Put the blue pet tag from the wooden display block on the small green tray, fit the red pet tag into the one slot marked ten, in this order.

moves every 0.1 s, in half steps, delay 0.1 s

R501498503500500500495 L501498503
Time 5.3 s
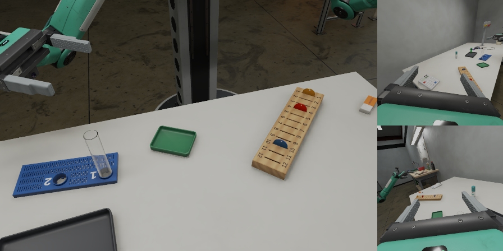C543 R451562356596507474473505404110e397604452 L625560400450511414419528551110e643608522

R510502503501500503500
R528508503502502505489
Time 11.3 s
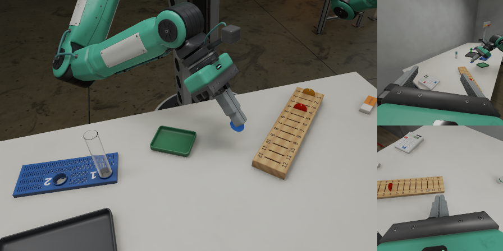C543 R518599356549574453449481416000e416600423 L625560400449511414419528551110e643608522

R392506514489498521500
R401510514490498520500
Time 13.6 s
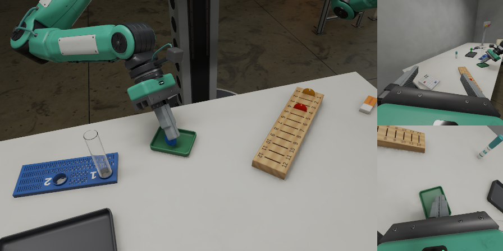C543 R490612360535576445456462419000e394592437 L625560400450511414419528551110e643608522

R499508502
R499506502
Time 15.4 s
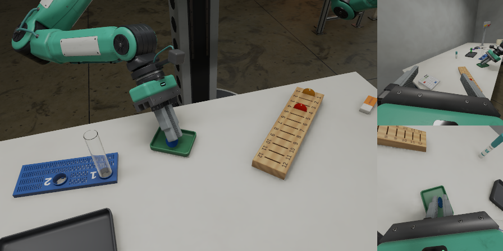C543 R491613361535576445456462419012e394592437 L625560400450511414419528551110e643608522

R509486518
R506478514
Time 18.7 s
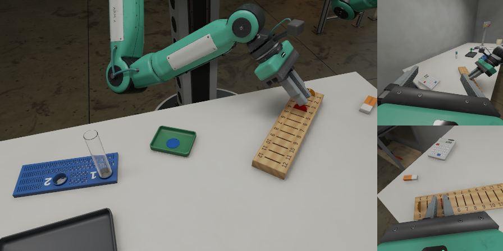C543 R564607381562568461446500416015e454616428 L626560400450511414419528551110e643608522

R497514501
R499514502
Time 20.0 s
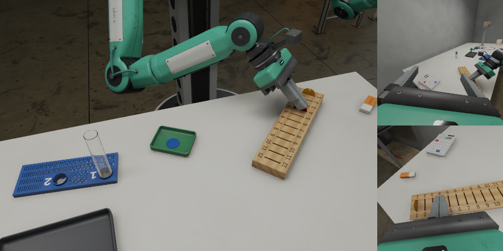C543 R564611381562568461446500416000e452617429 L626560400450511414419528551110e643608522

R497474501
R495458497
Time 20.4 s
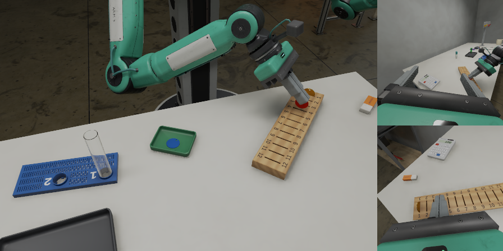C543 R563605380562568461446500416000e453616427 L626560400450511414419528551110e643608522

R459470436
R447484420
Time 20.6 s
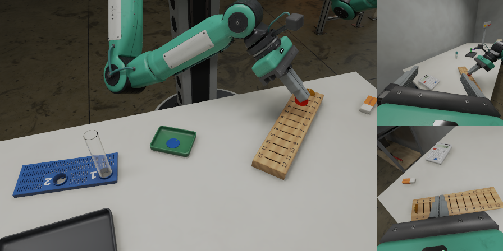C543 R559600373562568461446500416000e452612423 L626560400450511414419528551110e643608522

R444494417
R449498424
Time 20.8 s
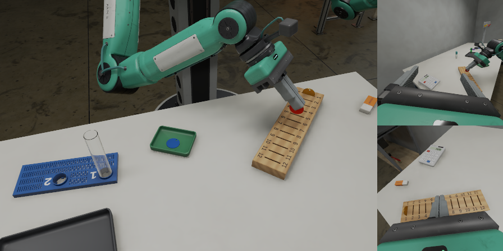C543 R553600364562568461446500416000e447610420 L626560400450511414419528551110e643608522

R456504437
R468514457
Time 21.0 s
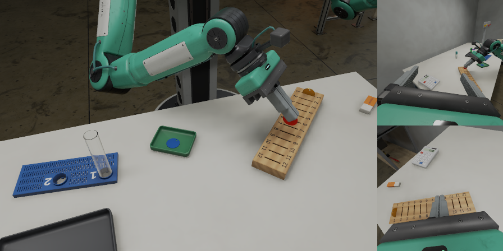C543 R549600357562568461446500416000e444608419 L626560400450511414419528551110e643608522

R480522474
R490526488
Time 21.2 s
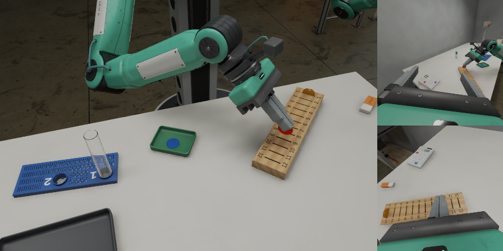C543 R547602354562568461446500416000e443607419 L626560400450511414419528551110e643608522

R496524495
R497516501
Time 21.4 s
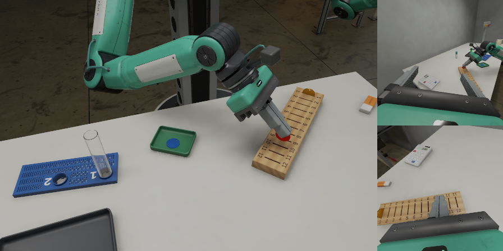C543 R546605353562568461446500416000e442608419 L626560400450511414419528551110e643608522

hold
R499500502
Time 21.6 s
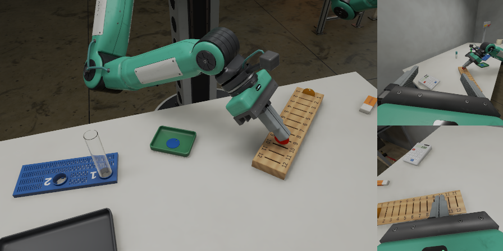C543 R546606353562568461446500416000e441608420 L626560400450511414419528551110e643608522

hold
hold
hold
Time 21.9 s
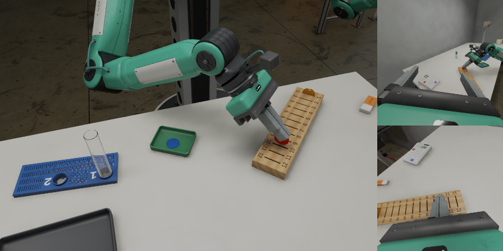C543 R546606353562568461446500416000e441608420 L626560400450511414419528551110e643608522

hold
R499496502
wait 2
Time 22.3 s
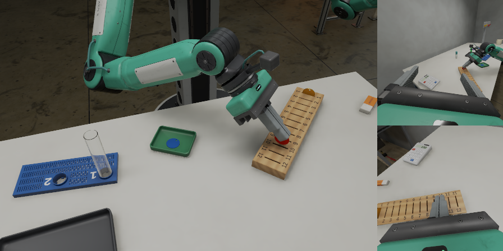C543 R546606353562568461446500416000e441608420 L626560400450511414419528551110e643608522

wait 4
R499500502
R500504500
R500506500
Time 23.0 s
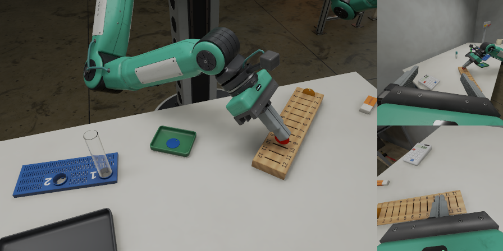C543 R546606353562568461446500416000e441609420 L626560400450511414419528551110e643608522

R499504502
R498502504
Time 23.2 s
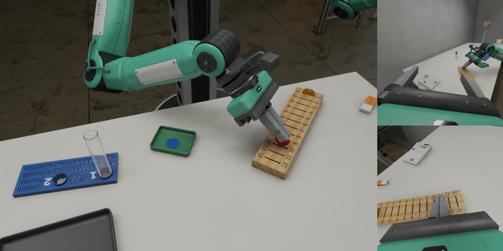C543 R546607353562568461446500416000e441609421 L626560400450511414419528551110e643608522

R499502502
R497504501
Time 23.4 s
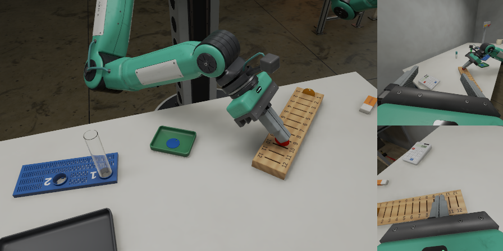C543 R546608353562568461446500416000e441609421 L626560400450511414419528551110e643608522

R497504501
R499506502
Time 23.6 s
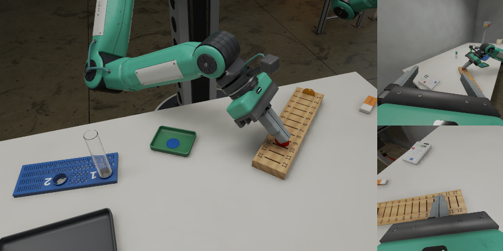C543 R546608353562568461446500416000e441609421 L626560400450511414419528551110e643608522

R499506502
R499508502e506506505
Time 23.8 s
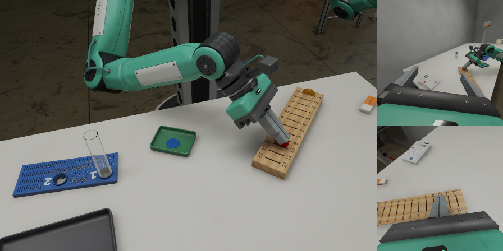C543 R546609353562568461446500416000e441609421 L626560400450511414419528551110e643608522

R499508502
R499506502
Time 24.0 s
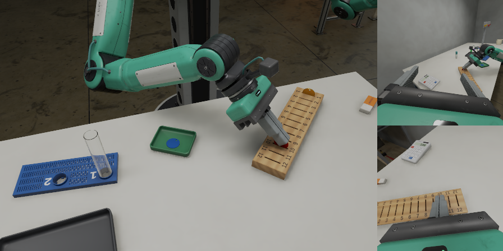C543 R546610353562568461446500416000e442610422 L626560400450511414419528551110e643608522

hold
hold
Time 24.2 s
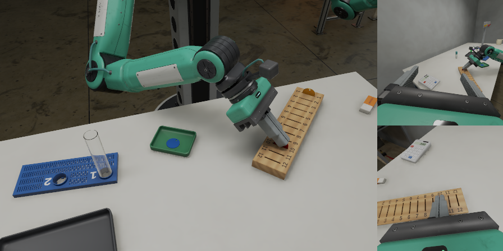C543 R546611353562568461446500416000e441610422 L626560400450511414419528551110e643608522

hold
R499498502500500500514
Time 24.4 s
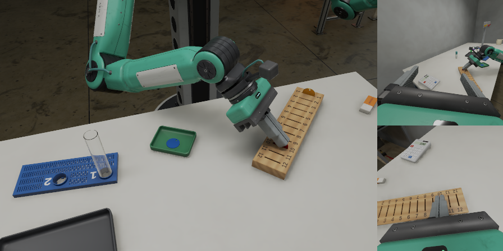C543 R546611353562568461446500416000e441610422 L626560400450511414419528551110e643608522

hold
hold
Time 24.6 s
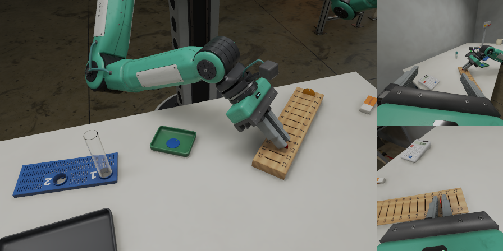C543 R547611353562568461446500416014e441610422 L626560400450511414419528551110e643608522

hold
R497490501
R497474501
